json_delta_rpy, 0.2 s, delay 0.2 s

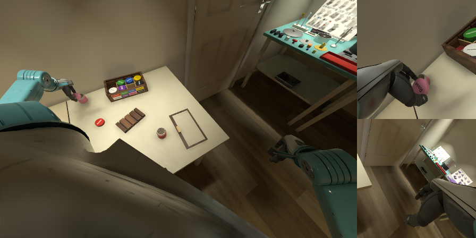R 446 -199 142, 1 0 -100, 99 -10 1, 33, tips 16 14 124, 15 79 125, 6 44 74. L 234 771 107, 1 0 -100, -51 -86 0, 27, tips 15 -18 124, 15 -75 126, 7 -43 66. Base. Head 31 57. Camera 120 36 620, 46 28 -84, 52 -85 0

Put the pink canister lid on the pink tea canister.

{"left": {"position": {"x": 10.0, "y": 21.5, "z": -7.4}, "rotation": {"roll": -0.2, "pitch": 0.0, "yaw": 5.9}, "grip": 0.12}}
